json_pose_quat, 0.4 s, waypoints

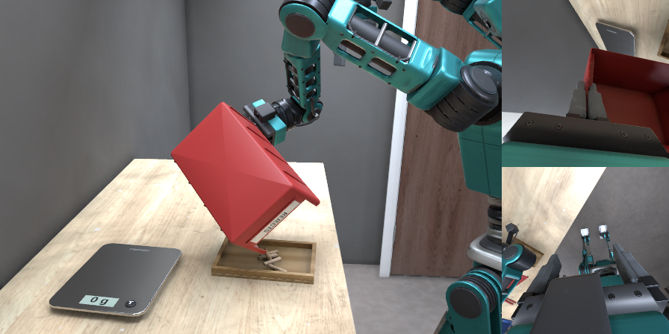R 402 76 354, 0 0 -100, 0 -100 0, 94. L 420 457 213, 18 95 -27, -87 3 -49, 7. Camera -342 1033 482, 72 -61 -32, -65 -76 0
{"right": {"position": [0.402, 0.076, 0.354], "rotation": [0.000, -1.000, 0.000, 0.000], "gripper": 0.094}, "left": {"position": [0.420, 0.457, 0.213], "rotation": [0.550, -0.651, 0.459, 0.251], "gripper": 0.007}}

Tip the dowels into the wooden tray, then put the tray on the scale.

{"right": {"position": [0.402, 0.075, 0.354]}, "left": {"position": [0.425, 0.442, 0.207], "rotation": [0.575, -0.616, 0.455, 0.288], "gripper": 0.000}}
